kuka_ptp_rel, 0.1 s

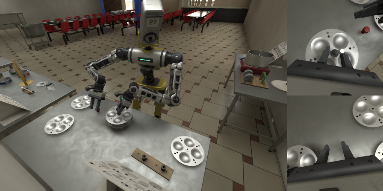R joints 41 60 -51 124 -142 80 61, 465 -262 112, 57 -5 -82, -9 -100 0, 40. L joints 45 10 -59 105 -142 81 15, 431 -89 107, 33 -47 -82, -82 -57 -1, 34. Torso joints 416. Base. Camera 1003 310 740, -75 -28 -60, -34 94 -1

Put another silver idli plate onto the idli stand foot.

R: PTP_REL {A1 0.23, A2 0.16, A3 0.22, A4 -4.44, A5 1.62, A6 -3.47, A7 -3.91}
R: GRIP(37.2)
